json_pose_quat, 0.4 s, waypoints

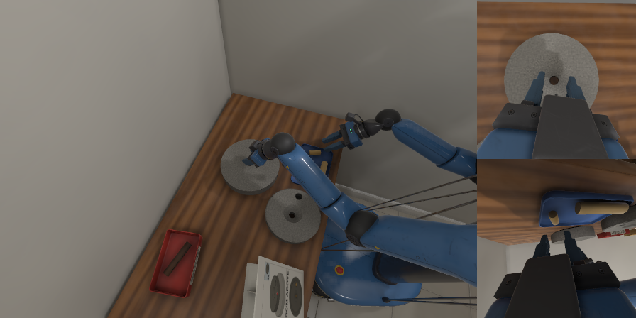R 420 -155 75, 65 39 -65, -51 86 1, 32. L 659 57 107, 55 -5 -84, -9 -100 0, 46. Base. Camera 428 429 861, 31 -39 -87, -86 -51 -8
{"right": {"position": [0.420, -0.155, 0.075], "rotation": [0.401, -0.237, 0.878, 0.112], "gripper": 0.032}, "left": {"position": [0.659, 0.057, 0.107], "rotation": [0.012, 0.957, -0.044, 0.286], "gripper": 0.046}, "base": [0.000, 0.000, 0.000]}

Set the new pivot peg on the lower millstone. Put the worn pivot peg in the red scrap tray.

{"right": {"position": [0.431, -0.141, 0.030], "rotation": [0.400, -0.235, 0.879, 0.108]}, "left": {"position": [0.669, 0.057, 0.072], "rotation": [0.012, 0.957, -0.043, 0.287]}}
